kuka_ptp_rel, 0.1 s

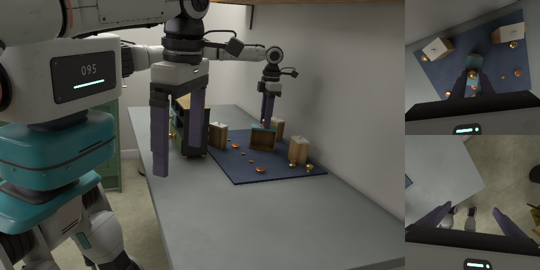R joints 116 28 -93 96 -66 97 -111, 429 -97 261, 0 0 -100, 0 -100 0, 128. L joints 101 70 -102 58 94 -91 -164, 460 611 119, 0 0 -100, 49 -87 0, 34. Torso joints 327. Base. Camera 651 -564 497, -33 87 -36, 92 38 6

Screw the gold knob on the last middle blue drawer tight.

R: PTP_REL {A1 0.01, A2 0.06, A3 0.01, A4 0.08, A5 0.01, A6 -0.01, A7 0.02}
L: PTP_REL {A1 -0.36, A2 0.27, A3 0.65, A4 0.51, A5 -0.35, A6 -0.07, A7 10.78}
